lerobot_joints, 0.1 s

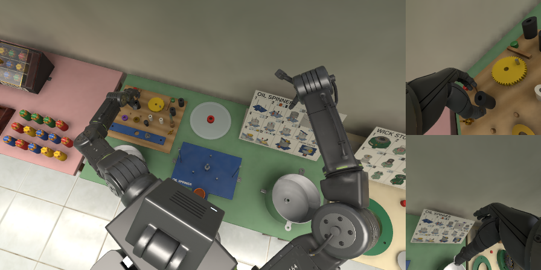R joints 133 4 -116 68 106 -69 60, 591 34 1417, 0 0 -100, 100 0 0, 81, tips 13 -10 103, 18 89 104, 3 90 105, -11 90 102, -24 88 86. L joints -17 51 14 58 68 -29 -13, 327 667 876, 0 1 -100, -87 -49 0, 45, tips 13 -11 104, 20 -68 106, 5 -68 105, -8 -34 55, -18 -33 50. Torso joints 915. Base. Camera 105 -12 2055, 27 23 -93, 71 -70 3
{"right_j1.pos": 133.1, "right_j2.pos": 3.9, "right_j3.pos": -116.2, "right_j4.pos": 68.4, "right_j5.pos": 106.0, "right_j6.pos": -68.8, "right_j7.pos": 60.1, "right_grip.pos": 100, "right_thumb_x.pos": 12.5, "right_thumb_y.pos": -10.4, "right_thumb_z.pos": 103.3, "right_index_x.pos": 17.8, "right_index_y.pos": 89.0, "right_index_z.pos": 104.3, "right_middle_x.pos": 3.3, "right_middle_y.pos": 89.6, "right_middle_z.pos": 105.3, "right_ring_x.pos": -10.6, "right_ring_y.pos": 89.9, "right_ring_z.pos": 102.2, "right_little_x.pos": -23.7, "right_little_y.pos": 87.8, "right_little_z.pos": 85.8, "left_j1.pos": -17.4, "left_j2.pos": 51.1, "left_j3.pos": 13.7, "left_j4.pos": 58.0, "left_j5.pos": 68.5, "left_j6.pos": -28.6, "left_j7.pos": -12.7, "left_grip.pos": 56, "left_thumb_x.pos": 13.0, "left_thumb_y.pos": -10.5, "left_thumb_z.pos": 104.4, "left_index_x.pos": 19.9, "left_index_y.pos": -68.1, "left_index_z.pos": 105.5, "left_middle_x.pos": 5.3, "left_middle_y.pos": -68.2, "left_middle_z.pos": 105.2, "left_ring_x.pos": -8.3, "left_ring_y.pos": -34.0, "left_ring_z.pos": 55.5, "left_little_x.pos": -18.0, "left_little_y.pos": -33.0, "left_little_z.pos": 50.3, "t1.pos": 914.8, "forward.pos": 0.0, "left.pos": 0.0, "turn_left.pos": 0.0}

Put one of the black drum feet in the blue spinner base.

{"right_j1.pos": 133.1, "right_j2.pos": 3.9, "right_j3.pos": -116.2, "right_j4.pos": 68.3, "right_j5.pos": 106.0, "right_j6.pos": -68.8, "right_j7.pos": 60.1, "right_grip.pos": 100, "right_thumb_x.pos": 12.5, "right_thumb_y.pos": -10.3, "right_thumb_z.pos": 103.3, "right_index_x.pos": 17.8, "right_index_y.pos": 89.0, "right_index_z.pos": 104.3, "right_middle_x.pos": 3.3, "right_middle_y.pos": 89.6, "right_middle_z.pos": 105.3, "right_ring_x.pos": -10.6, "right_ring_y.pos": 89.9, "right_ring_z.pos": 102.2, "right_little_x.pos": -23.7, "right_little_y.pos": 87.8, "right_little_z.pos": 85.8, "left_j1.pos": -13.3, "left_j2.pos": 49.3, "left_j3.pos": 11.8, "left_j4.pos": 52.8, "left_j5.pos": 71.0, "left_j6.pos": -27.2, "left_j7.pos": -18.5, "left_grip.pos": 44, "left_thumb_x.pos": 12.9, "left_thumb_y.pos": -14.9, "left_thumb_z.pos": 104.4, "left_index_x.pos": 19.9, "left_index_y.pos": -64.0, "left_index_z.pos": 105.5, "left_middle_x.pos": 5.3, "left_middle_y.pos": -64.0, "left_middle_z.pos": 105.2, "left_ring_x.pos": -8.3, "left_ring_y.pos": -33.9, "left_ring_z.pos": 55.6, "left_little_x.pos": -17.7, "left_little_y.pos": -32.3, "left_little_z.pos": 49.7, "t1.pos": 914.8, "forward.pos": -0.1, "left.pos": -0.3, "turn_left.pos": 0.0}
